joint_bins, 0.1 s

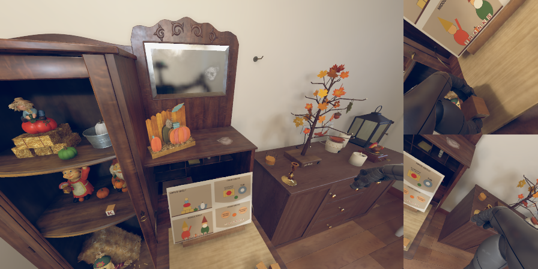R joints 62 104 -33 125 101 -75 20, 312 -398 487, 0 0 -100, 99 14 0, 96, tips 15 -12 123, 21 106 124, 4 106 125, -13 107 122, -28 104 102. L joints -3 19 -61 120 -32 -103 71, 228 96 58, -6 17 -98, -95 -32 0, 29, tips 15 -25 124, 24 -69 125, 7 -69 125, -9 -40 59, -21 -40 54. Torso joints 377. Base. Camera 81 4 768, 89 6 -44, 7 -100 0

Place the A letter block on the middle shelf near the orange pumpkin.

128 128 128 128 128 128 128 255 128 128 128 128 128 128 128 128 128 128 128 128 128 128 128 128 128 128 129 128 127 128 39 128 128 128 128 128 128 128 128 128 128 128 128 128 128 128 128 128 128 128
